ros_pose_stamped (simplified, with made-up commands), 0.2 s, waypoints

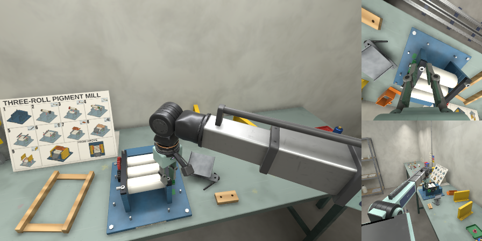R 614 -412 142, 1 0 -100, 89 46 1, 21. Base. Camera 666 -21 648, -19 -79 -58, -98 22 1
pose: {position: {x: 0.6136, y: -0.4119, z: 0.1422}, orientation: {x: 0.522, y: 0.853, z: 0.004, w: 0.004}}
gripper: {position: 0.0206}
base: {forward: 0.0000, left: 0.0000, turn_left: 0.000}

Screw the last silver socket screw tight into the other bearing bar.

pose: {position: {x: 0.6135, y: -0.4119, z: 0.1422}, orientation: {x: 0.430, y: 0.903, z: 0.002, w: 0.008}}
gripper: {position: 0.0000}
base: {forward: 0.0001, left: 0.0000, turn_left: 0.000}
